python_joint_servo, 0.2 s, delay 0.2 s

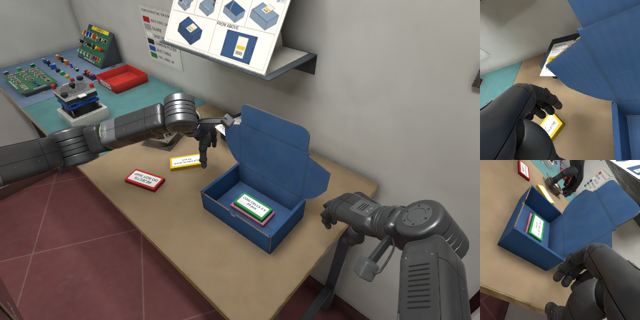R joints 86 56 -83 72 129 -59 -77, 581 -286 118, 22 16 -96, 22 95 21, 30, tips 15 25 124, 21 69 125, 4 70 125, -13 69 122, -28 72 109. L joints 70 19 -57 87 26 -105 75, 597 126 114, 0 0 -100, -85 -52 0, 78, tips 15 0 124, 21 -93 125, 4 -93 125, -13 -94 122, -28 -95 107. Torso joints 252. Base. Camera 167 -395 643, 56 52 -64, 66 -75 -3
right.servo_j([1.492, 0.971, -1.451, 1.250, 2.250, -1.034, -1.339])
right.gripper.move(0.030)
right.move_thumb(0.015, 0.025, 0.124)
right.move_index(0.021, 0.069, 0.125)
right.move_middle(0.004, 0.070, 0.125)
right.move_ring(-0.013, 0.069, 0.122)
right.move_little(-0.028, 0.072, 0.109)
left.servo_j([1.227, 0.333, -1.003, 1.518, 0.446, -1.835, 1.315])
left.gripper.move(0.078)
left.move_thumb(0.015, 0.000, 0.124)
left.move_index(0.021, -0.093, 0.125)
left.move_middle(0.004, -0.093, 0.125)
left.move_ring(-0.013, -0.094, 0.122)
left.move_little(-0.028, -0.095, 0.107)
torso.move(0.252)
base.move(0.000, 0.000, 0.000)

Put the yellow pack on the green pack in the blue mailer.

right.servo_j([1.490, 0.970, -1.451, 1.248, 2.251, -1.033, -1.342])
right.move_index(0.021, 0.070, 0.126)
left.servo_j([1.209, 0.456, -0.938, 1.468, 0.423, -1.891, 1.416])
left.move_index(0.021, -0.094, 0.125)
left.move_ring(-0.013, -0.094, 0.121)
torso.move(0.253)
